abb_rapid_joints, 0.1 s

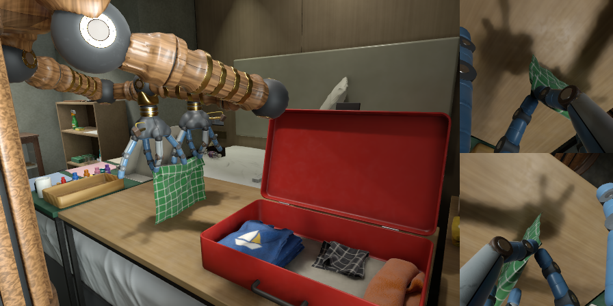R joints 18 73 -92 130 75 -99 33, 398 65 230, 0 1 -100, 22 98 1, 0, tips 0 -9 178, 116 0 177, 0 10 177, -116 0 177. L joints 35 77 -90 110 78 -94 159, 618 75 229, 0 0 -100, -8 -100 0, 0, tips 0 9 179, 123 0 175, 0 -10 179, -116 0 177. Torso joints 396. Base. Camera -184 -768 502, 75 63 -23, 64 -77 -4
T_ROB_R: MoveAbsJ [18.2,72.8,-92.3,129.7,74.8,-98.8,33.3], vmax, fine, tool0;
T_ROB_R: g_MoveTo 0.0;
T_ROB_R: Set_thumb [0.0,-9.1,177.5];
T_ROB_R: Set_index [115.9,-0.1,177.3];
T_ROB_R: Set_middle [-0.3,9.8,177.3];
T_ROB_R: Set_ring [-115.6,0.0,177.2];
T_ROB_L: MoveAbsJ [35.5,76.9,-90.0,109.8,77.5,-94.2,159.1], vmax, fine, tool0;
T_ROB_L: g_MoveTo 0.0;
T_ROB_L: Set_thumb [0.0,9.2,179.1];
T_ROB_L: Set_index [122.8,-0.1,174.8];
T_ROB_L: Set_middle [0.0,-10.0,179.2];
T_ROB_L: Set_ring [-115.6,0.0,177.3];
Set_torso [395.8];
Set_base [0.0,0.0,0.0];

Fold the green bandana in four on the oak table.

T_ROB_R: MoveAbsJ [21.8,73.2,-92.4,131.1,75.5,-99.5,31.7], vmax, fine, tool0;
T_ROB_R: Set_thumb [0.0,2.7,170.0];
T_ROB_R: Set_index [115.6,-0.1,177.5];
T_ROB_R: Set_middle [-0.4,-7.9,166.3];
T_ROB_R: Set_ring [-116.1,0.0,176.7];
T_ROB_L: MoveAbsJ [31.8,76.8,-88.9,107.1,77.5,-94.4,159.3], vmax, fine, tool0;
T_ROB_L: g_MoveTo 0.4;
T_ROB_L: Set_thumb [0.0,-6.5,169.3];
T_ROB_L: Set_index [128.9,-0.1,170.5];
T_ROB_L: Set_middle [0.0,12.9,164.4];
T_ROB_L: Set_ring [-115.5,0.0,177.3];
